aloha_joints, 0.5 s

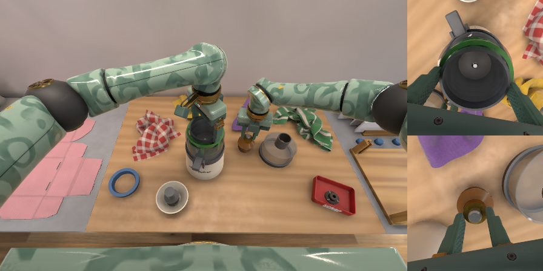R joints 81 25 -110 72 -115 74 -137, 518 -175 99, 1 0 -100, -23 -97 0, 32. L joints 77 9 -81 85 112 -117 -121, 451 -7 238, 0 1 -100, 82 58 1, 99. Torso joints 415. Base. Head 0 54. Camera 115 -1 662, 58 0 -81, 0 -100 0
[1.345, 0.156, -1.409, 1.490, 1.951, -2.042, -2.116, 0.90, 1.416, 0.442, -1.914, 1.256, -2.003, 1.286, -2.395, 0.29, 0.415, 0.000, 0.000, 0.000, -0.002, 0.950]

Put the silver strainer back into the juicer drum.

[1.344, 0.160, -1.409, 1.495, 1.950, -2.040, -2.115, 0.81, 1.416, 0.440, -1.914, 1.253, -2.002, 1.286, -2.396, 0.29, 0.415, 0.000, 0.000, 0.000, -0.001, 0.950]
